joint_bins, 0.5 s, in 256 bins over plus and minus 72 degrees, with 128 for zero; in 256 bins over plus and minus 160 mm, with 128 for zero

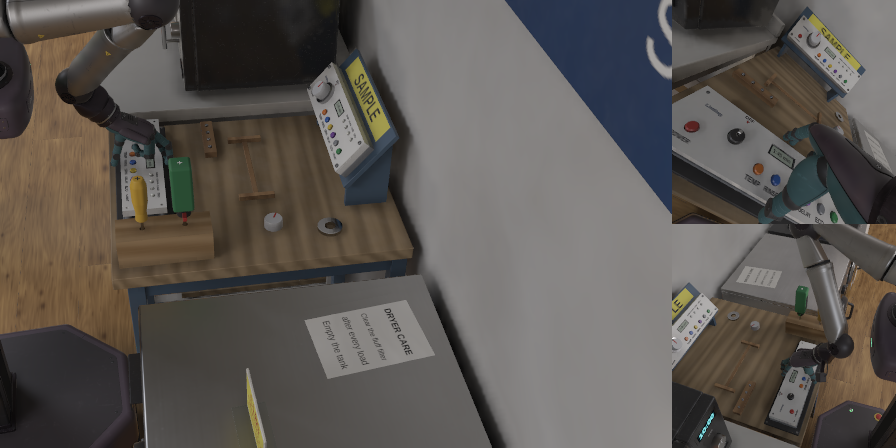R joints 16 78 30 135 22 -73 -30, 350 85 52, 0 -2 -100, 100 -6 0, 96, tips 15 -12 123, 23 105 125, 6 105 125, -10 40 66, -21 39 60. Torso joints 885. Base. Camera 297 -1507 1209, 24 72 -65, 96 -27 5

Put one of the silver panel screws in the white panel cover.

129 124 130 131 131 129 128 255 128 128 128 128 128 128 128 128 128 128 128 128 128 128 128 128 128 128 128
